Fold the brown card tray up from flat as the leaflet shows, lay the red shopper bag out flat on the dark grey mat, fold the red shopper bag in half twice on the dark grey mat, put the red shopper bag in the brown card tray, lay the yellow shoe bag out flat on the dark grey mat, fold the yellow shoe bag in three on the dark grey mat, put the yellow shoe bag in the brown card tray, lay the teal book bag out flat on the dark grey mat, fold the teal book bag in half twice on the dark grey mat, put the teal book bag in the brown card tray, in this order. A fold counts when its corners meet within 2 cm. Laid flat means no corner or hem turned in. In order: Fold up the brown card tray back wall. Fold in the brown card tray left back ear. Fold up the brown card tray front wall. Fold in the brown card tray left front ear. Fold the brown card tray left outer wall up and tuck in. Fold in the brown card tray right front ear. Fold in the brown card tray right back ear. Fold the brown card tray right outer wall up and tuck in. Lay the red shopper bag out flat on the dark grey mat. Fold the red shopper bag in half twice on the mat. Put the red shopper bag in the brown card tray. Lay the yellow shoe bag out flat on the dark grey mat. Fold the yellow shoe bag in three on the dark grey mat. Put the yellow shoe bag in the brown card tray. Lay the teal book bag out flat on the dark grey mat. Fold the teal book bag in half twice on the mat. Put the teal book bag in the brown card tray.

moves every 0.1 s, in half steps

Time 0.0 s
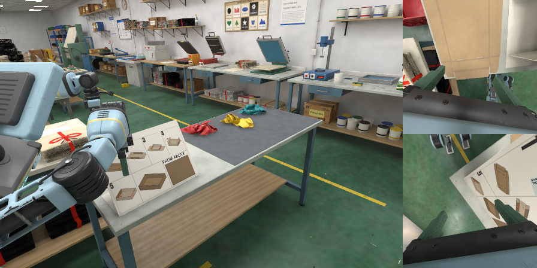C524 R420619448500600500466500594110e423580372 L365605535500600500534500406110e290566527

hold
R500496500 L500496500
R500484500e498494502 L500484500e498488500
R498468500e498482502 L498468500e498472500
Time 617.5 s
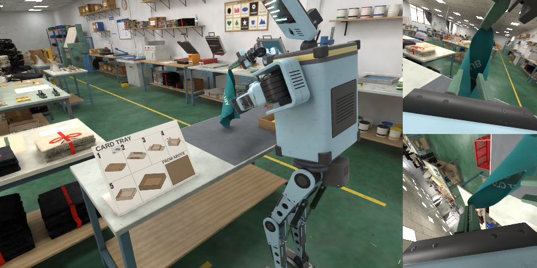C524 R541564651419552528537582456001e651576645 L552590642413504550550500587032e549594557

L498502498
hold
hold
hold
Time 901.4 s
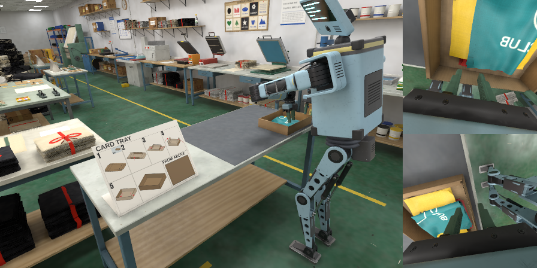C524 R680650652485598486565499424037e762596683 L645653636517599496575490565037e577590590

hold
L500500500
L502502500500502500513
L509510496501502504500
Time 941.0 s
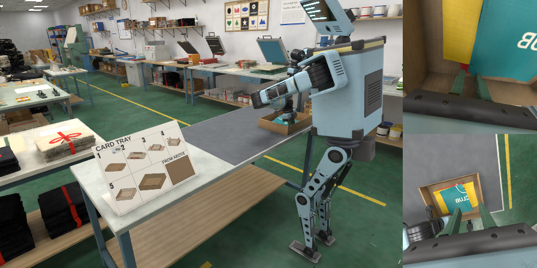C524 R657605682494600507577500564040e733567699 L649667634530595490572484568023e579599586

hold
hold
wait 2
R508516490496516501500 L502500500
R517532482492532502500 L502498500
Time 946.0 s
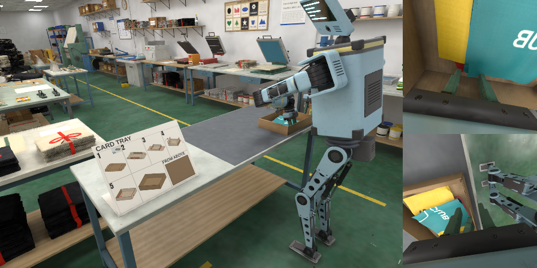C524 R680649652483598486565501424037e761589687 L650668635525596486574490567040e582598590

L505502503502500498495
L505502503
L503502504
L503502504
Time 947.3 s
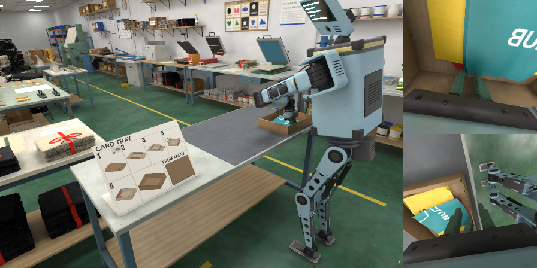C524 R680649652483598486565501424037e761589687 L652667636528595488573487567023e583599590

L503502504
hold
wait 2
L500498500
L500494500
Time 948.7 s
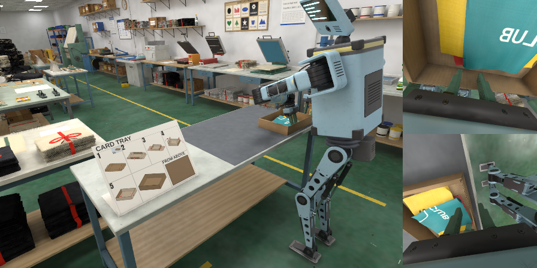C524 R680649652483598486565501424037e761589687 L651659637526596488574489567035e581594592

L477464497508502517500
L471466496512500520500
L481482498509500512500
hold
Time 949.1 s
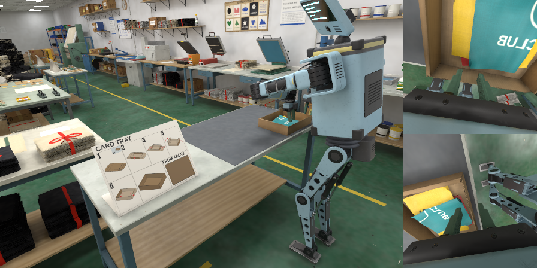C524 R680649652483598486565501424037e761589687 L646652636515599494575493566035e578588592

L500500500
hold
hold
hold
R495474513504488499500 L505512503504500507487
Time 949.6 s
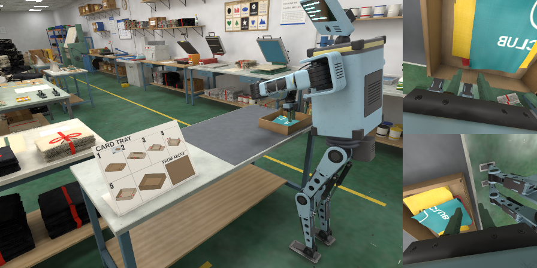C524 R680649652483598486565501424037e761589687 L646652636514599494575493565035e578588592

R489450527507478496500 L509524506507500513474
R486442531509474496500 L511530506505502515500
R487444533509474496500e473470520 L509528506505502513481
R485442536509472494500 L507526505506500511500
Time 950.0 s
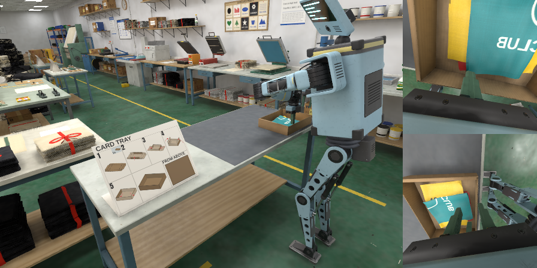C524 R677636659488599491579504439037e757584691 L648659638503600498576499565000e583589596

R481442537509470494500 L505522503504500509500
R478442539509470494500 L502518500
R474440544509468494503 L500514498
R473442546509468492500 L498514498
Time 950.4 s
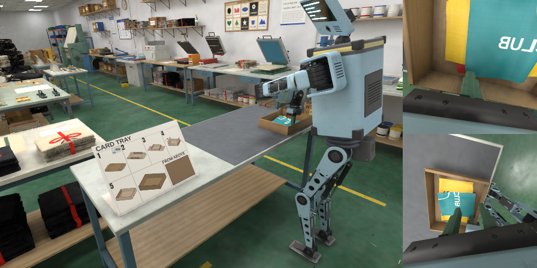C524 R672622668494600495592503460040e749578695 L649662638500600500576500565000e585590597

R473442546509468492500 L498512498
R473442546509468494500 L497512496
R476446542507470494500 L499512496
R485466526505482495500 L499512496
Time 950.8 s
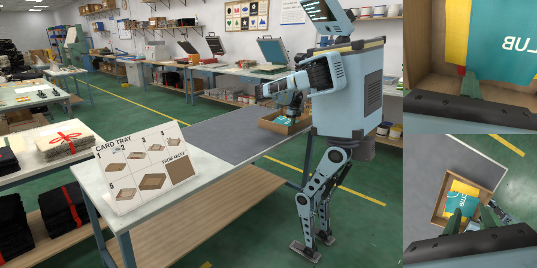C524 R667611677499600499598500481040e740573698 L648665637500600499576500565000e585592597

L498512498
L498512498
hold
L500494500
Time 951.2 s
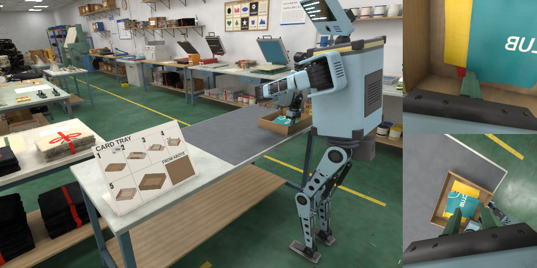C524 R666610678500600501599500483040e739572698 L648667637500600500576500565000e585593596

R500500500 L498480500
L498474500
L498472500500500498500
L498464498496500493500
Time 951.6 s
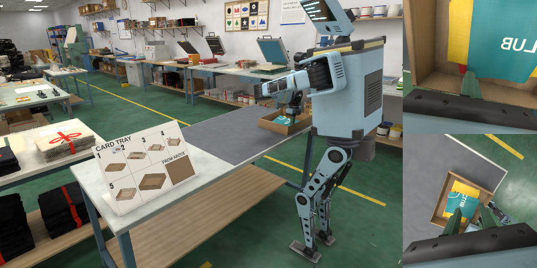C524 R666610678500600501598500483040e739572698 L647661637501600499576499565000e584590596

L495458497495498487500
L491456498492498483500
L491458498492500481500
L496474499495500487500
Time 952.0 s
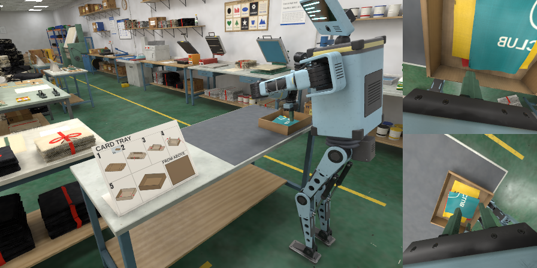C524 R666610678500600501598500483040e739572698 L646653636512599495575494565000e578587593

L500492500
hold
L500500500
L496496499500500502510
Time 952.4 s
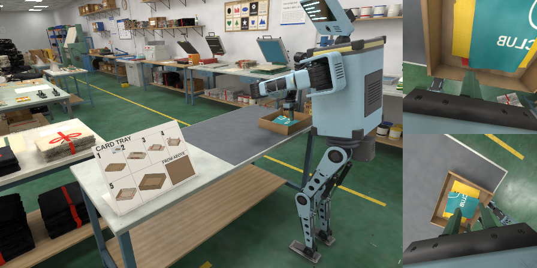C524 R666610678500600501598500483040e739572698 L646651636514599494575493565000e578587592

L471474496501500504508
L445450493503500505510
L435438491504500507500
L435438491504500509508
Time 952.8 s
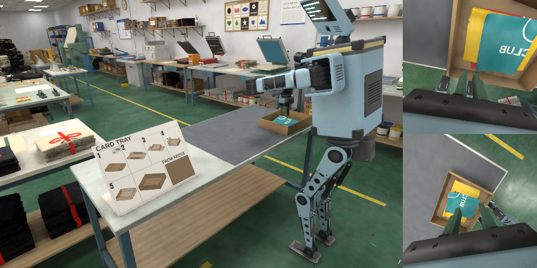C524 R666610678500600501598500483040e739572698 L636642635510599496576495565013e571580588

L437438491504502507500
L435438491504502507507
L435438491504500507500
L435438491504500507507
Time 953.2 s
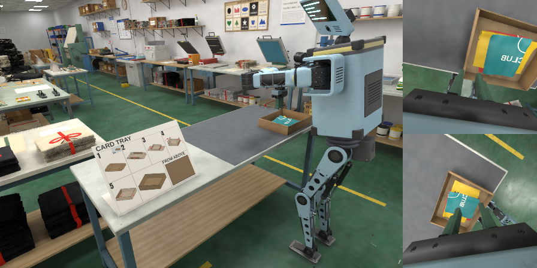C524 R666610678500600501598500483040e739572698 L620627633504600500576497565033e563570581

L435438491504500507500
L435440491504500509507
L435438491504500509500
L441444492502500508500
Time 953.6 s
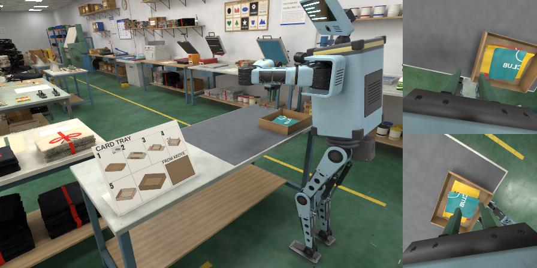C524 R666610678500600501598500483040e739572698 L607615631498600503576499565041e557561572

L464466495501500504500
L487488499
hold
hold
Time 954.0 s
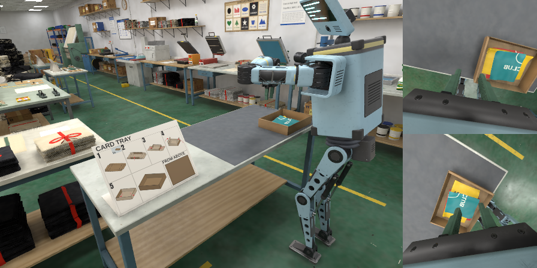C524 R666610678500600501598500483040e739572698 L603610630497600504576500565041e555559569

hold
hold
hold
hold
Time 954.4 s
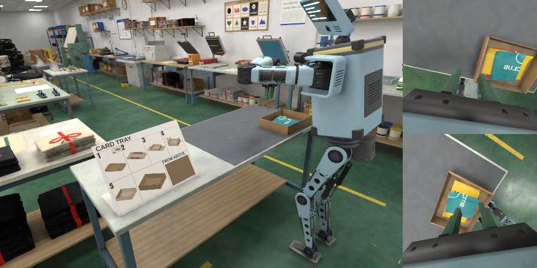C524 R666610678500600501598500483040e739572698 L603610630497600504576500565041e555559569

hold
hold
hold
hold
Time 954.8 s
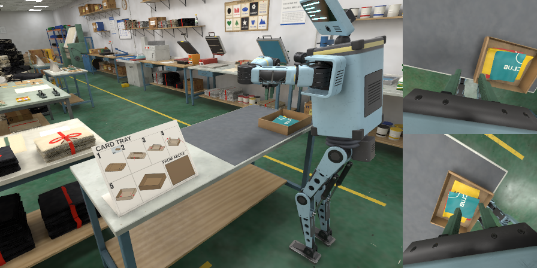C524 R666610678500600501598500483040e739572698 L603610630497600504576500565041e555559569

done
